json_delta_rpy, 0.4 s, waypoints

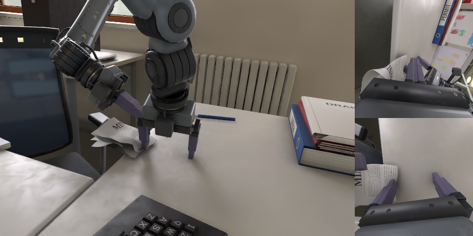R 506 -40 19, -4 37 -93, 100 -2 -5, 94. L 420 22 64, 85 -6 -53, 53 -4 85, 0. Base. Camera 599 -557 291, -14 92 -36, 98 18 7

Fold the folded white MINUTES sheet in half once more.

{"right": {"position": {"x": -3.9, "y": 0.8, "z": 0.1}, "rotation": {"roll": 0.1, "pitch": 0.3, "yaw": 0.2}}, "left": {"position": {"x": 1.9, "y": 6.0, "z": 0.3}, "rotation": {"roll": -0.1, "pitch": 0.0, "yaw": 0.0}}, "base": {"forward": -0.1, "left": -0.1, "turn_left": 0.0}}
